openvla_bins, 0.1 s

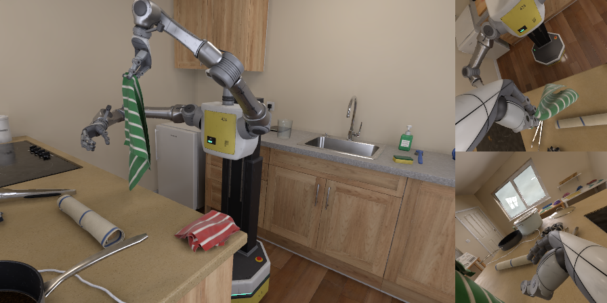R -544 -37 1151, 66 59 -47, -67 18 -72, 42, tips 14 21 134, 25 80 135, 6 80 136, -11 81 132. L -347 -268 971, -44 85 -31, -9 -38 -92, 0, tips 17 -43 136, 26 -54 136, 6 -52 136, -11 -52 132. Base. Camera 1400, 4 -96 -28

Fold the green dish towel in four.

128 128 128 128 128 128 105 128 128 128 128 128 128 128 128 128 128 128 128 128 128 128 128 128 128 1 128 128 128 128 128 128 128 128 128 128 128 128 128 128 128
